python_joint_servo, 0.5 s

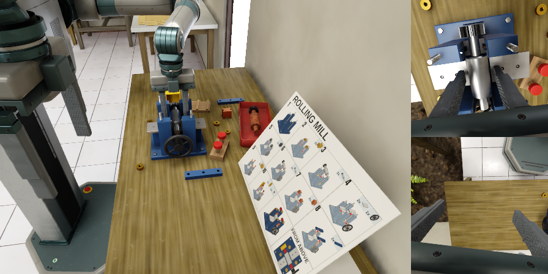R joints 12 110 7 124 -63 93 -146, 368 -477 1139, 0 0 -100, 0 100 0, 128. L joints 90 12 -95 110 88 -85 18, 481 -45 916, 0 0 -100, 99 17 0, 53. Torso joints 693. Base. Camera 593 -789 1424, -1 79 -62, 100 2 0
right.servo_j([0.201, 1.924, 0.118, 2.171, -1.101, 1.631, -2.543])
right.gripper.move(0.128)
left.servo_j([1.570, 0.202, -1.662, 1.925, 1.534, -1.485, 0.321])
left.gripper.move(0.053)
torso.move(0.693)
base.move(0.000, 0.000, 0.000)

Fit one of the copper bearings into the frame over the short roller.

right.servo_j([0.202, 1.924, 0.118, 2.171, -1.100, 1.632, -2.543])
left.servo_j([1.654, 0.216, -1.583, 1.925, 1.646, -1.548, 0.268])
